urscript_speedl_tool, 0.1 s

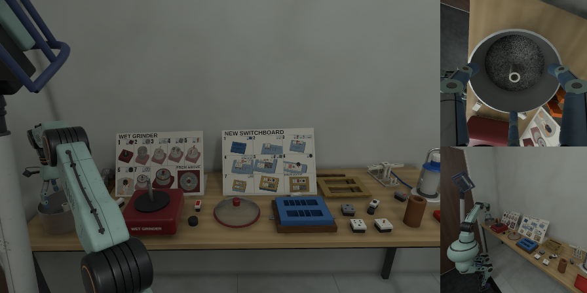R -674 598 939, 0 100 -1, 27 1 96, 128, tips 0 -73 147, 62 36 147, -62 36 147. Base. Camera 724, -2 41 91, 100 5 0

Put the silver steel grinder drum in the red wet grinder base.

speedl(in_tool([0.000, 0.000, 0.058, 0.00, 0.00, 0.00]), a=5)
rq_move(52)
set_thumb([0.000, 0.029, 0.000])
set_index([-0.043, -0.030, 0.000])
set_middle([0.050, -0.029, 0.001])
set_base([0.000, 0.000, 0.00])
